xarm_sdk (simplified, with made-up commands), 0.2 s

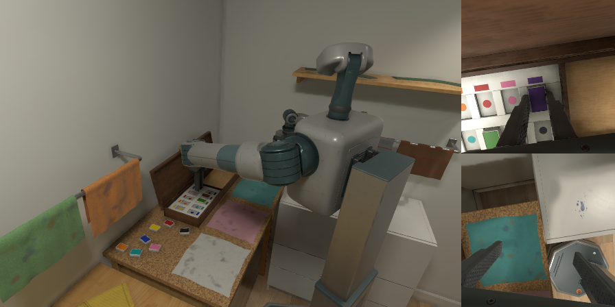R 484 -359 215, 0 0 -100, -99 -14 0, 128. L 736 57 61, -1 0 -100, 43 -90 -1, 29. Base. Camera -319 782 910, 66 -60 -44, -65 -75 4
right.set_servo_cartesian([483.7, -359.2, 214.8, -179.8, 0.1, -82.1])
right.set_gripper_position(850)
left.set_servo_cartesian([735.8, 56.8, 61.0, -179.7, 0.5, 25.8])
left.set_gripper_position(196)
base.move(0.0, 0.0, 0.0)

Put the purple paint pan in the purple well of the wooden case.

right.set_servo_cartesian([483.7, -359.0, 214.8, -179.8, 0.0, -82.1])
left.set_servo_cartesian([735.5, 56.8, 60.9, -180.1, 0.4, 25.8])
left.set_gripper_position(295)
base.move(0.0, 0.1, 0.0)
